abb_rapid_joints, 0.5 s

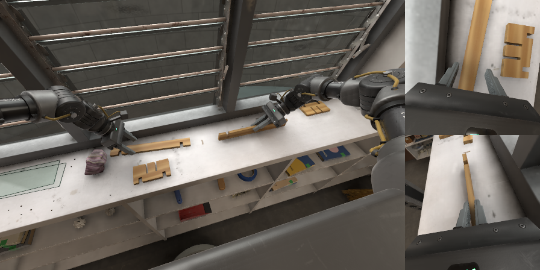R joints 82 51 -119 61 -34 59 -151, 555 -389 35, 0 77 -64, 100 0 0, 12. L joints 95 24 -127 79 -35 25 -122, 595 150 41, -4 -42 -91, -99 11 0, 60. Torso joints 924. Base. Camera 123 -20 614, 61 -17 -78, -27 -96 0
T_ROB_R: MoveAbsJ [82.0,51.4,-118.8,61.4,-34.1,59.1,-151.2], vmax, fine, tool0;
T_ROB_R: g_MoveTo 11.5;
T_ROB_L: MoveAbsJ [94.8,23.5,-126.5,79.0,-35.1,25.3,-122.3], vmax, fine, tool0;
T_ROB_L: g_MoveTo 60.1;
Set_torso [923.6];
Set_base [0.0,0.0,0.0];

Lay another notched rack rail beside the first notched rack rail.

T_ROB_R: MoveAbsJ [83.7,52.2,-119.1,63.0,-35.0,58.8,-150.9], vmax, fine, tool0;
T_ROB_R: g_MoveTo 42.9;
T_ROB_L: MoveAbsJ [92.4,22.2,-126.8,75.9,-34.2,25.4,-123.1], vmax, fine, tool0;
